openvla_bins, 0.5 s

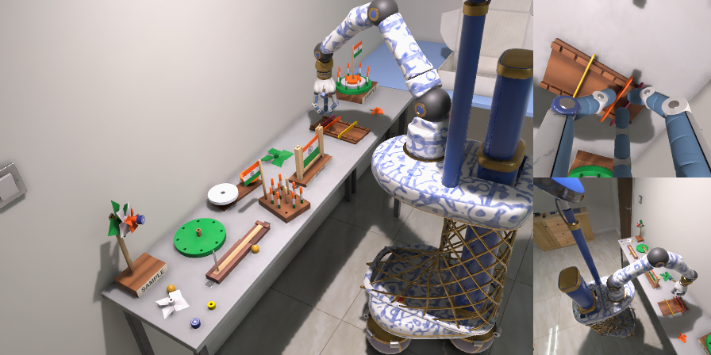R 241 -275 1992, 10 80 59, -77 -31 55, 17, tips 0 -17 147, 14 8 146, -14 9 146. Base. Camera 1106, -11 -80 -59

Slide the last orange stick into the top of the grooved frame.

151 138 196 128 132 132 31 128 128 128 128 128 128 128 128 128 128 128 128
